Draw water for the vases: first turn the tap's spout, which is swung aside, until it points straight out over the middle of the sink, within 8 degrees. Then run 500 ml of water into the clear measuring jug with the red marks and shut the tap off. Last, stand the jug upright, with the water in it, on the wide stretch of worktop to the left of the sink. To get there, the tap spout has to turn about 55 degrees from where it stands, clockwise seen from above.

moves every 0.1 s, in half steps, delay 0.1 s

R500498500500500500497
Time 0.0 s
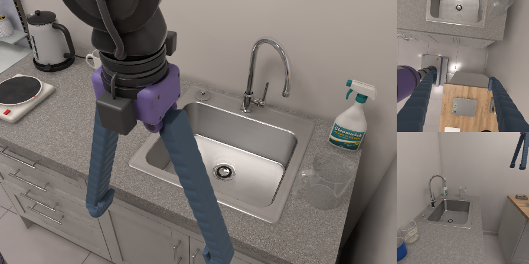C544 R484632328500600500590500457190e387483345

R506500511
R515504527503498499493
R529510548507496498500
R541514567510496497494
R548516581512494496500
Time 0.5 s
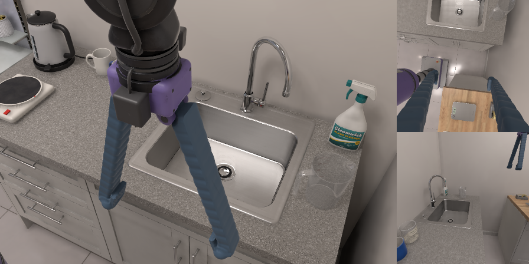C544 R490635338501600504591501458176e392484346

R552518589512494496494
R555518592512494496500
R558520593515494495493
R558520595516494493500
R556518594516494493494
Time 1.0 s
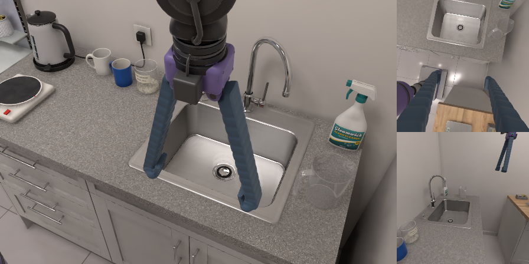C544 R505640363503599514593502464163e404489351

R556518594515494495500
R556520593517494496494
R558520593517494494500
R556518593516496493494
R554518594516494493500
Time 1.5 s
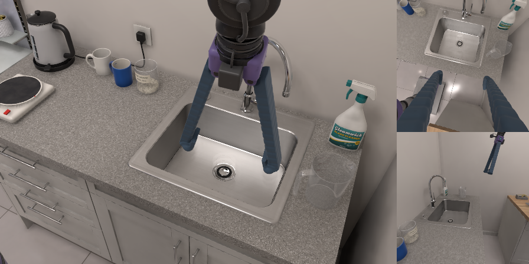C544 R520646389504597525595503470145e419497357

R556518593516494493493
R556518593516494493500
R556518593515494495494
R556518593515496495500
R558520593516496493494
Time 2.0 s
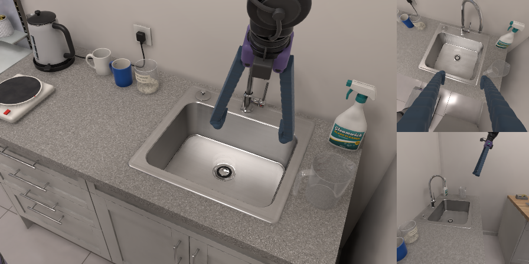C544 R535652414505593535597504476132e433507364

R556518593517494494500
R555518592517494494494
R556520593516496493500
R556518594516496493493
R556516594516494493500
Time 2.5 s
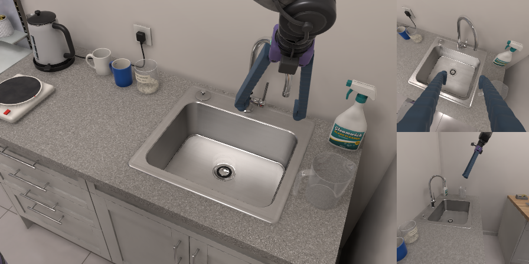C544 R550657440506589546598503482113e447521372

R559518591516494493494
R559518591516496493500
R556516593517496494495
R552516587515496495500
R550516575513496494500
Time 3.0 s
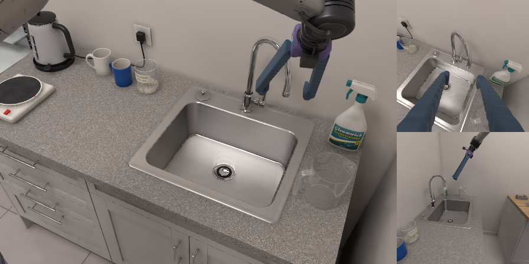C544 R566663465505583556599502488102e461541382

R538510562513498494500
R528504545511498494500
R518500524508500497500
R506496511505502498497
R499498502
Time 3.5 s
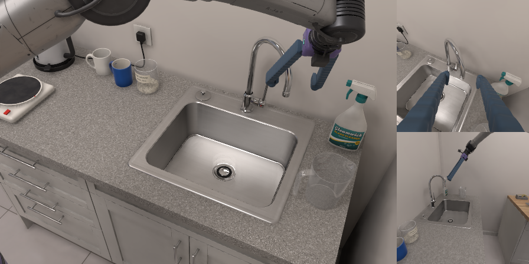C544 R572665476505579560600501490101e466551385

hold
R500496496
hold
hold
hold
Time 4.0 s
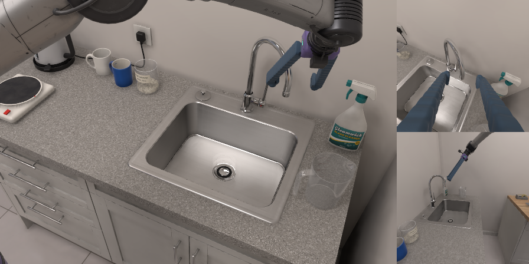C544 R572665476506579561599500490099e466550385

hold
hold
hold
R499494497
hold
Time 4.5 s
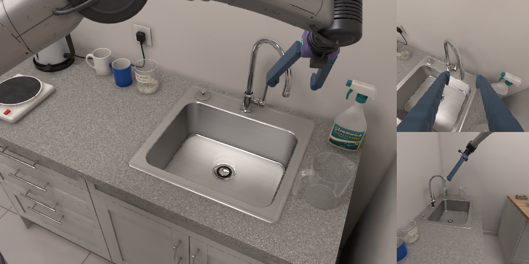C544 R572665476506579561599500490099e466550385

hold
R498496499
hold
R499496497500500500492
R499504504
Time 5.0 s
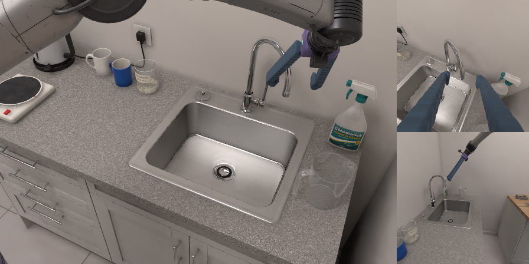C544 R572665476506579561599500490098e466550385

R499516513500500500475
R500534528
R502550539500500500482
R502558544
R501558543501500498492
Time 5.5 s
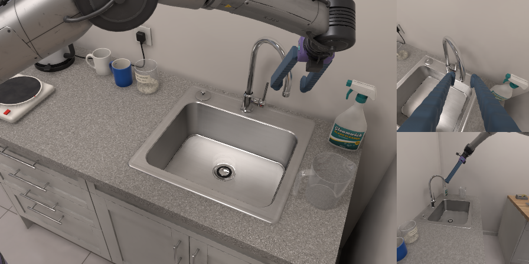C544 R573676484505579561600501490057e469558390

R499544536
R500530523
R500514511
hold
hold
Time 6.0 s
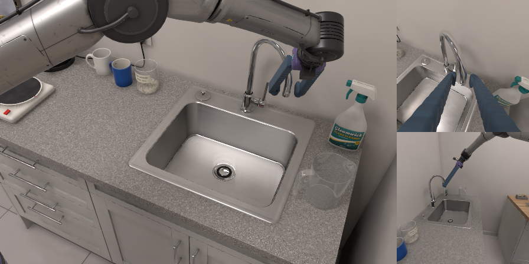C544 R573684490506579561600500490050e470564394

R499494497500500500468
hold
hold
hold
hold
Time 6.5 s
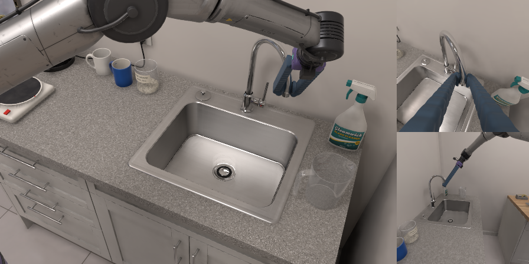C544 R573684490506579561600500490022e470564394

hold
R481496493502504501500
R463496486502506501500
R440496479500510500500
R425496478497512501500
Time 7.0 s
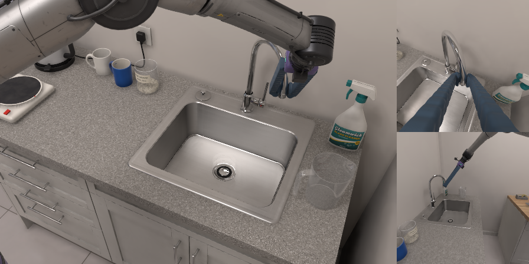C544 R569684488509578562599499486022e467557393

R413496481497512503500
R408496488499512504500
R409496497499512504500
R408496505499512504500
R411496515499510504500
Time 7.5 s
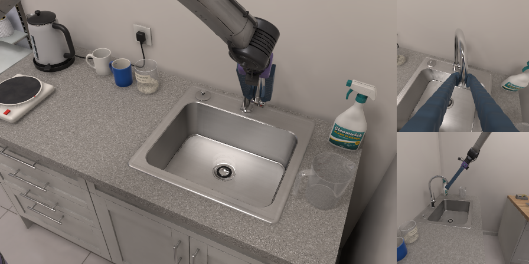C544 R544684485520578559595499469022e448529393

R417496520499510504500
R435496518499508504500
R456496513499506504500
R479496505
hold
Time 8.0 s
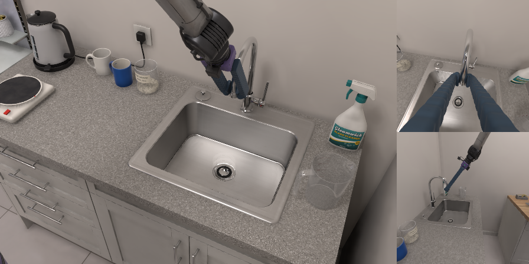C544 R530684489524579556592500461022e439521398

hold
R497496497500498500533
hold
hold
hold
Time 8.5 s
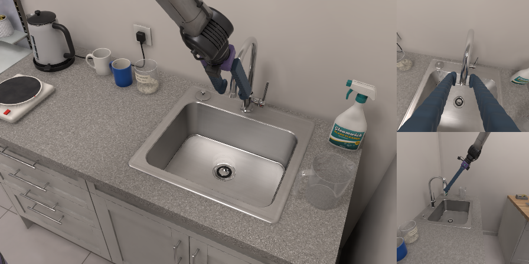C544 R530684489523579557593500462055e439521397

hold
hold
R492494482500500500506
R487490463500500500514
R486486437500502500500
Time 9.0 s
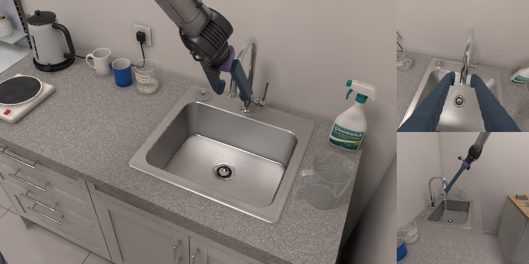C544 R528684485523579557593500462069e438520395

R492488415499506502522
R520496409497512503500
R551506412497516503521
R571512422494518504500
R579514428494520504515
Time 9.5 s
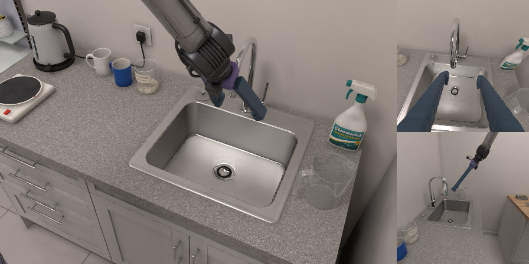C544 R537684463528580553588501452106e440518385

R583512429492522503500
R583514429492522503514
R583512429493522502500
R583514429493524502515
R582512431493524502500
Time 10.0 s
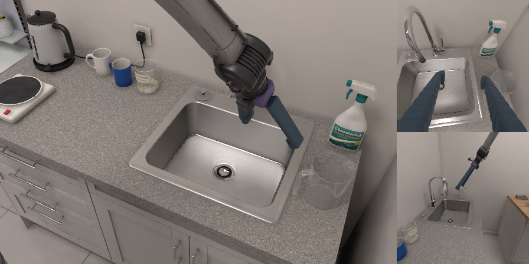C544 R557688445532584543578502437140e447523380

R582512431494522500514
R583512429496522500500
R581512430495522502512
R576512437494522500500
R566512446494518500504
